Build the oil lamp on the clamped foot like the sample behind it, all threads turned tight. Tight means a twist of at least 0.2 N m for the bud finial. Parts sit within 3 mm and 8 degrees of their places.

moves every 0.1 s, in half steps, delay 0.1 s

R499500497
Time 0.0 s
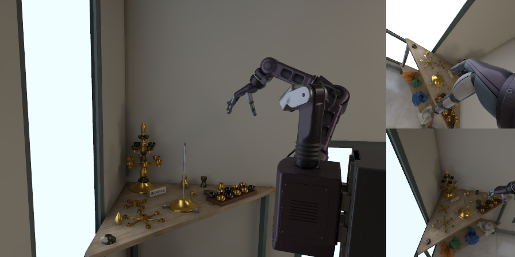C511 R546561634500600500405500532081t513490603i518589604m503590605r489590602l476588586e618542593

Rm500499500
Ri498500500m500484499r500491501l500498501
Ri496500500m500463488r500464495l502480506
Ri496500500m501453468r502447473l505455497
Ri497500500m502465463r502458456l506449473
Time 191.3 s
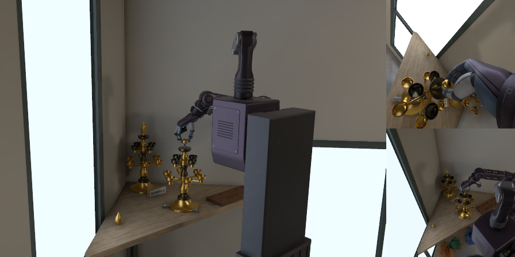C511 R492599677500600501403500477019t511524604i519555605m505555605r491536547l482535543e579566688

R500506496
R500512496
R499516497
R499516497
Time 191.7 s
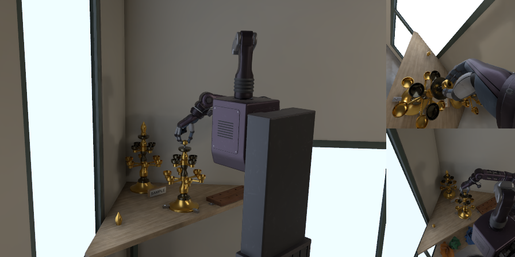C511 R492601676500600501403500477019t511524604i519555605m505555605r491536547l482535543e580567688

R499516497
R499514497t501507498i500496499m500496498
R499510497t500503500i500499500m500499500
Rt500499500i500501500m500501500
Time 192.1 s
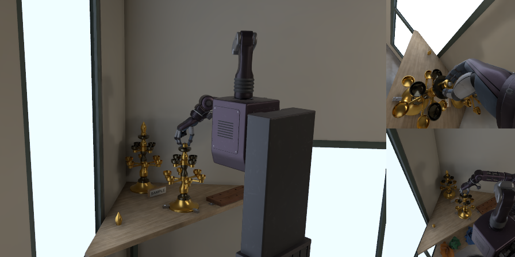C511 R492604677500600501403500477020t511523604i520556605m505556605r491536547l482535543e580568688

Rt500497500i500503500m500503500
Rt500495500i500505500m500505500
Rt501491500i500508500m500509500r500499503l500500501
Rt501493500i500506500m500506500l500499505
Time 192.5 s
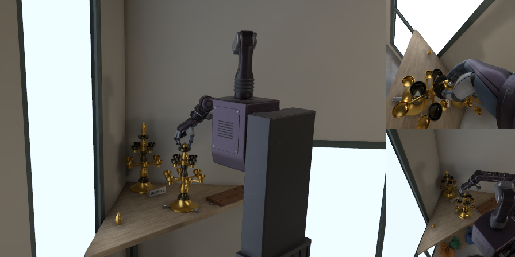C511 R492604677500600501403500477031t511518605i520561605m505561605r491536547l482535543e580568688

Rt501496500r500498506l500499504
Rm501501500r500499503l500499502
R499484497l500500501
R499458497r500500502l501500501
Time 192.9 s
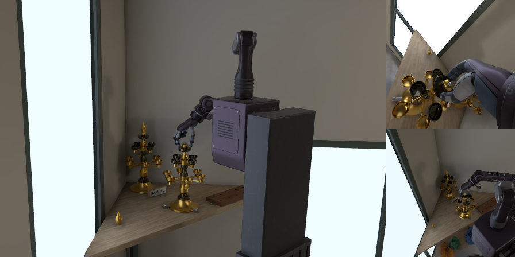C511 R492603677500600501403500477038t512514605i520564605m505565605r491534552l481533547e580568688

R494440493t500499500i500502500m500501500
R484440487l500500501
R461462475m500501500r500500502l500500501
R432492461l500500501
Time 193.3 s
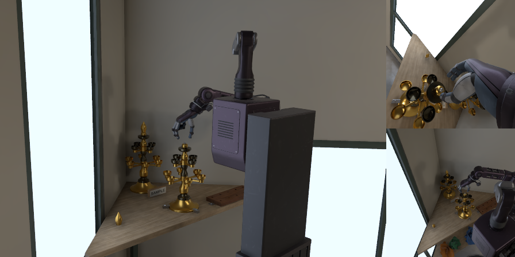C511 R489593675500600501403500477040t512513605i520566605m505566605r491534554l482533548e575564689

R410514450e412504505
R402524444e401506498
R403528442l501500501e402510492
R408536440e407520485
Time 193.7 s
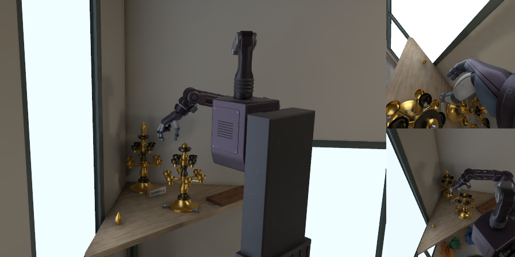C511 R471597665500600500403500477041t512513604i520566605m505566605r491534555l482533549e556565689

R415546439e413526479
R420556437l500499500e416530474
R428566438e425532471
R435574437e431538467
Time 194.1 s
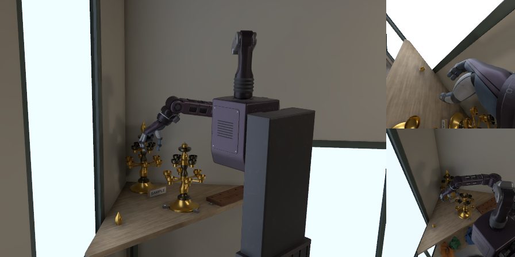C511 R453609652500600500403501477041t512513604i520566605m505566605r492534555l482533550e539570684

R443578440e439544464
R447584439
R450586438499502502500
R450586438
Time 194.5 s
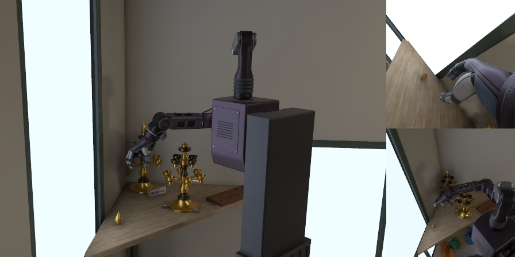C511 R443625640500600500403500478041t512513605i520566605m505566605r492534555l482533550e527580676

R449586440
R449586440
R455588447
R466590458
